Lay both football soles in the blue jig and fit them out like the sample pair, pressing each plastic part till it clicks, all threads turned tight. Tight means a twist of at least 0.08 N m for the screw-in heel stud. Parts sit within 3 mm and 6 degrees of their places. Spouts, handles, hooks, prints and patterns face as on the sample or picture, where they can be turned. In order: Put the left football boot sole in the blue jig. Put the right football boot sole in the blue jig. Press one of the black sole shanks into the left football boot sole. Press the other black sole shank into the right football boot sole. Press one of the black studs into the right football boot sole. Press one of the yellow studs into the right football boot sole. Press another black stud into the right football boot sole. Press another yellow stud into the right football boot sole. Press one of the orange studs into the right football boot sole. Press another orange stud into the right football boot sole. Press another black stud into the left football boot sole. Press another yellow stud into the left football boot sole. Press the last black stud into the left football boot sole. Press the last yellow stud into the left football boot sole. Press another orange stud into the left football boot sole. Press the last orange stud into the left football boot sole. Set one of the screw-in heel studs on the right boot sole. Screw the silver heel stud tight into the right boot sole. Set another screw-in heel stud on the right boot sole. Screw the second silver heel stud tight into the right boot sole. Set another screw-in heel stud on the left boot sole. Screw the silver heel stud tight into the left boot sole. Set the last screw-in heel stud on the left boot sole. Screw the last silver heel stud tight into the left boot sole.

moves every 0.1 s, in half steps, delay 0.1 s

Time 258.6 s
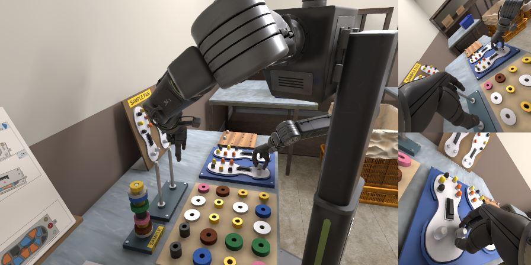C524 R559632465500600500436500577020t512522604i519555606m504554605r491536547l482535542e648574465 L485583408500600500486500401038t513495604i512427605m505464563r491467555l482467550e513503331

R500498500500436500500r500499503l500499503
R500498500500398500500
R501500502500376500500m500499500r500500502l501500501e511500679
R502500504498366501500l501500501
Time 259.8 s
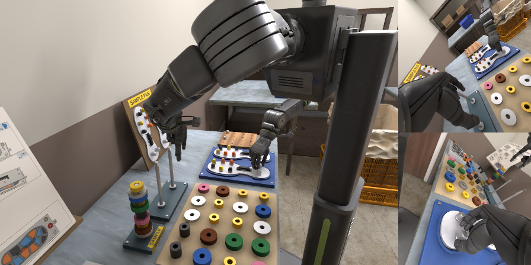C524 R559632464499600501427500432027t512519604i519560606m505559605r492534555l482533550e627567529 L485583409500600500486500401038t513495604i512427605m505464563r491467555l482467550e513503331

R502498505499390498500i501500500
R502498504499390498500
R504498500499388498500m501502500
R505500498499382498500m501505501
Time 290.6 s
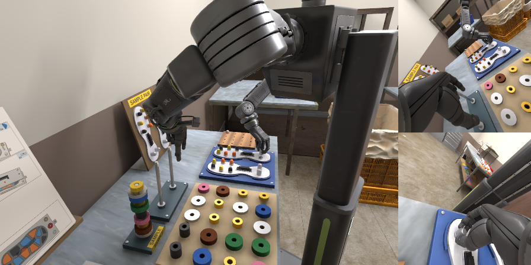C524 R568631497500600500566500425013t513527604i520552605m506552605r492534554l482533548e601548548 L485583409500600500486500401038t513495604i512427605m505464563r491467555l482467550e513503331

R504502500498616501500r500500498l500500498
R504502500498630501500t501512497r500500498l500500498
R503500501498634501500t501514496m500494498r500500498l500500498
R503500501500632500500t502516495i499495498m500494497r500500498e601480497
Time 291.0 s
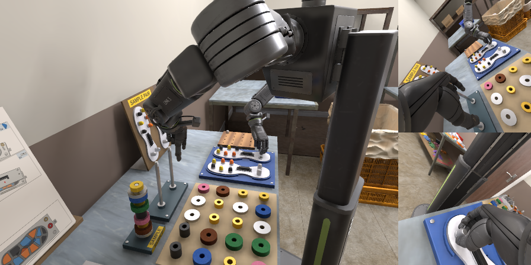C524 R568631497500600500512500401012t512526605i520551605m505551605r492534551l483533546e613547549 L485583409500600500486500401038t513495604i512427605m505464563r491467555l482467550e513503331

R503500501498618501500m500493497r500500498l500501498
R503500501499604503500i499494498r500500498
R502500499499590503500m500492497r500501498
R502500499499580503500l500501499
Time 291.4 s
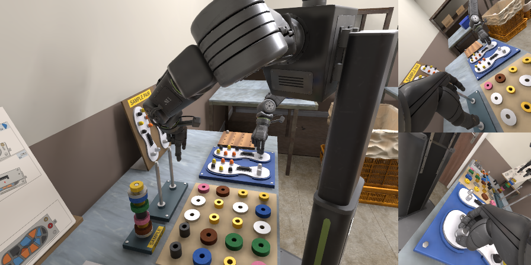C524 R568631497501600500456501410012t512527604i520552605m505551605r492533549l482533544e628544548 L485583409500600500486500401038t513495604i512427605m505464563r491467555l482467550e513503331

R503500497499576503500
R503500497498574501500
R501500497500578500500r499501499l500501500
R502500499500584500500
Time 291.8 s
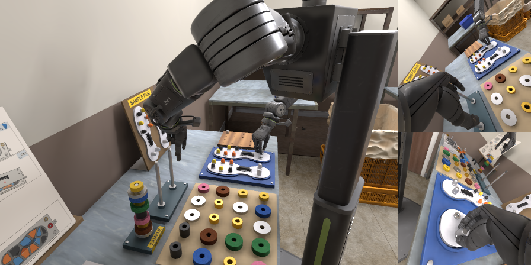C524 R568631497500600499419500442012t512527604i520551605m505551605r492534548l482534543e639547543 L485583409500600500486500401038t513495604i512427605m505464563r491467555l482467550e513503331

R502500499501596502500
R502500499501610502500t504516495r500501499
R502500499503624501500
R503500501503634501500
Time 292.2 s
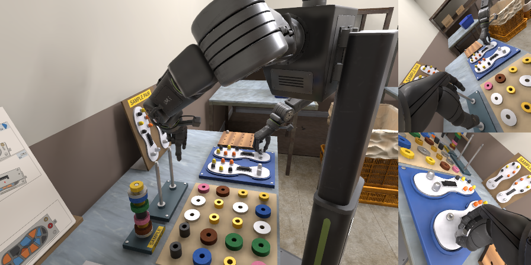C524 R568632497500600499401500490012t511526605i520550604m505551605r491536547l482535543e651554530 L485583409500600500486500401038t513495604i512427605m505464563r491467555l482467550e513503331

R503500503503640501500e539576301
R503500503503642501500t504513496i499497499m500494497
R503500503502644499500t501504499i500499500m500498499
R505500502502636499500t499499500i500501500m500501500
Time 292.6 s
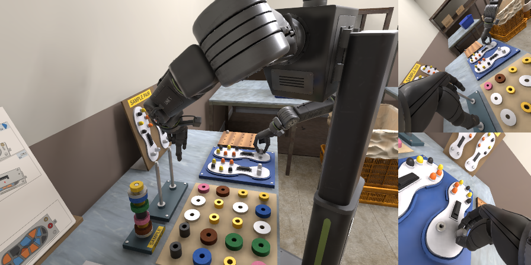C524 R568632497499600499414500552012t512526605i520550605m506551605r491536547l482535543e659566501 L485583409500600500486500401038t513495604i512427605m505464563r491467555l482467550e513503331

R506498499501600497500t499498500m500501500e452534331
R506498499501552497500t500498500i500502500m500502500
R504498500501482497500t501498500i500502500m500502500
R503500503502424499500t501495500i500506500m500506500r500499501l500499501
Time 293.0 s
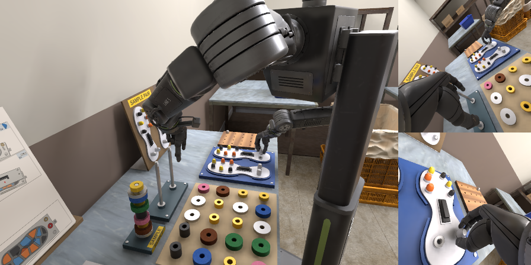C524 R568631497499600499458500591016t511524605i520552605m506553605r491536547l482535543e653572474 L485583408500600500486500401038t513495604i512427605m505464563r491467555l482467550e513503331

R503500503502386499500i500506500l500500502
R501500502501368502500t501497500r500499505l500498504
R500498500500362500500r500499504l500499502
R502500499500362500500l501498503
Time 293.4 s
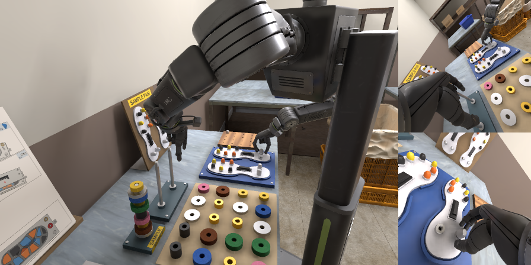C524 R568631497500600500420500560027t512519605i520558605m506559605r492535549l481534545e659568493 L485583409500600500486500401038t513495604i512427605m505464563r491467555l482467550e513503331

R504500500500366500500r500500504l501499503
R506500504498374501500r500500504
R508498508498386501500
R507498510498400501500l500500501
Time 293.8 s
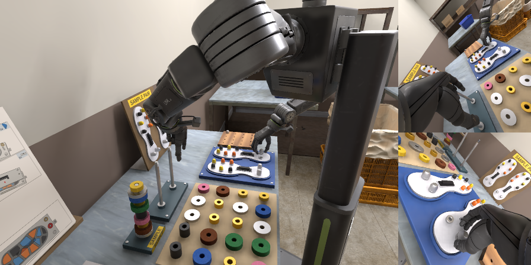C524 R567631496500600500402500481027t512519605i520559605m506559605r492534555l482532549e654557524 L485583409500600500486500401038t513495604i512427605m505464563r491467555l482467550e513503331

R506498508500412500500
R503498507500418500500
R502498505500424500500
R502498504499424498500
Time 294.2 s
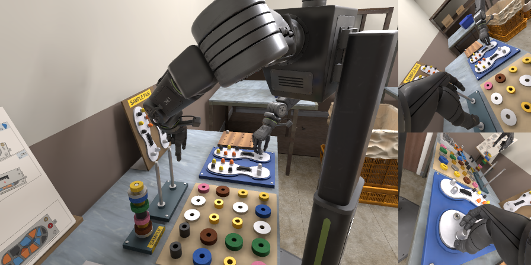C524 R568631497499600500422500437027t512519605i520559605m506559605r492534555l482532550e642548540 L485583409500600500486500401038t513495604i512427605m505464563r491467555l482467550e513503331

R501500502499422498500
R500498500499416498500
R500498500500404500500
R500498500498388501500
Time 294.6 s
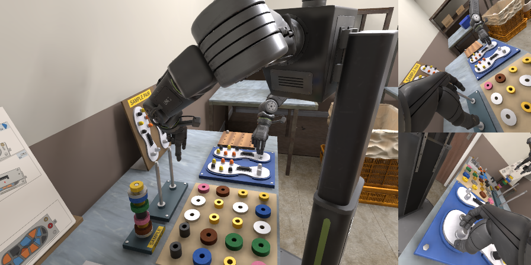C524 R568631497500600501456501410027t512519605i520559605m506559605r492534555l482532550e630545547 L485583409500600500486500401038t513495604i512427605m505464563r491467555l482467550e513503331

R502498499498374501500
R501498497497366499500t500504500i499499501m500497500
R501496497499362498500t500506500i499496501m500494500e378512497
R500496500501366497500t500506500
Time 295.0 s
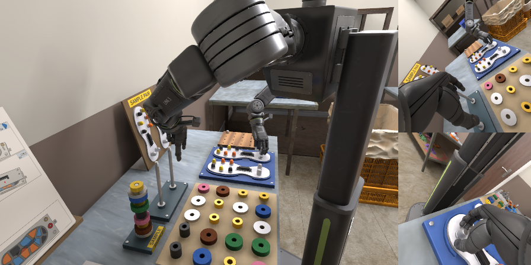C524 R568632497499600500522500402025t512521605i520559605m506558606r492534555l482532550e617547549 L485583409500600500486500401038t513495604i512427605m505464563r491467555l482467550e513503331

R501498502502402499500t500505500i500494500m500494500
R501498502502442499500t500500499i500493500m500494500
Ri500493500m500494500
Ri500493499m500500499
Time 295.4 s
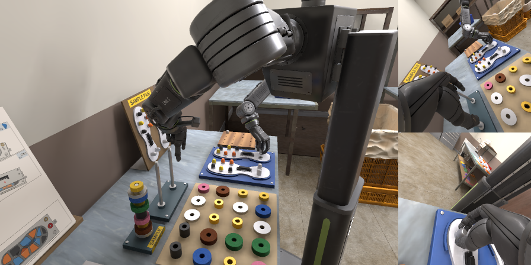C524 R568631497499600500565500424015t513525605i520553606m506552606r492534555l482532550e602548548 L484583409500600500486500401038t513495604i512427605m505464563r491467555l482467550e513503331

Rt500506499i500497499m499498499
Rt501513497i499497498m499496498r500500498l500501499
R502500499500524500500l501500498
R502500499500564500500i499496498m500495498r500500497
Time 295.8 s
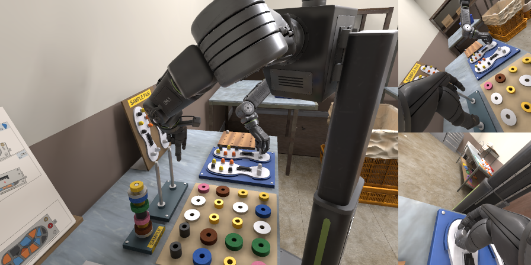C524 R568631497500600500568500427013t512524604i520550606m505550605r492534555l482533549e601548548 L485583409500600500486500401038t513495604i512427605m505464563r491467555l482467550e513503331

R504502498500602500500t501511497i499495498m500494497l501501498
R504502500498626501500r500500498l501500498e604488509
R503502501498634501500t502512497r500500498
R503500501498634501500t502513496i499494498r500500498l500500498
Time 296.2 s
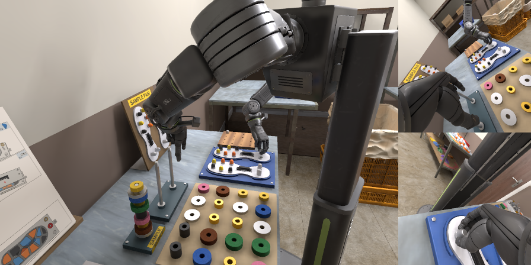C524 R568632497500600500521500402012t512525604i520550605m505550605r492534552l483533547e612547549 L485583409500600500486500401038t513495604i512427605m505464563r491467555l482467550e513503331

R503500501498626501500t502515496m500493497r500500498l500500498
R503500501498612501500i499493498m500492497r500500498
R503500501498596501500r500500498l500501498
R503500501499584503500r500501498
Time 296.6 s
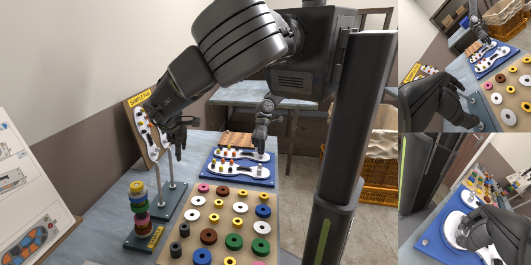C524 R568632497501600501455501411012t512526604i520550605m506551605r492534549l482533545e627545548 L485583409500600500486500401038t513495604i512427605m505464563r491467555l482467550e513503331

R502500499499578503500m499491496
R504500498499574503500
R504500498499576503500
R502500499501580502500
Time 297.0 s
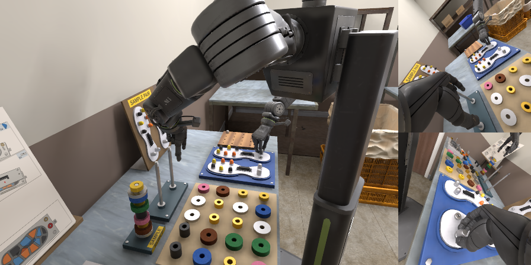C524 R568632497500600500425500434012t512526604i520550605m505550605r492535548l482534543e638547544 L485583409500600500486500401038t513495604i512427605m505464563r491467555l482467550e513503331

R502500499500590500500t503515495r499501499l500501500
R503502501500604500500
R503500501501618502500
R503500503503630501500
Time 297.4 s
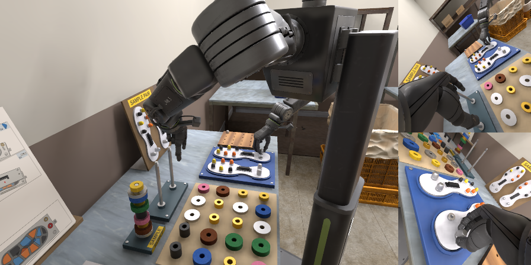C524 R568632497501600499403500474012t512525604i520549605m505550605r491535547l482535543e650553532 L485583409500600500486500401038t513495604i512427605m505464563r491467555l482467550e513503331

R503500503503638501500
R506500504502642499500e524572291
R506500504502642499500t502508498i499497499m500496498
R505500502502642499500t500499500i500499500m500499500
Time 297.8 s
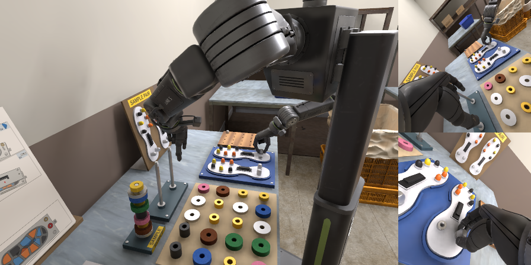C524 R568632497499600498415500552012t512525604i520549605m505550605r491536547l482535543e659565504 L485583409500600500486500401038t513495604i512427605m505464563r491467555l482467550e513503331

R507500501504620498500i500501500m500501500e449542304
R506498499502578499500t500499500i500501500m500502500e457522357
R506498499501516497500t500498500i500502500m500502500
R504498500502452499500t500497500i500502500m500502500
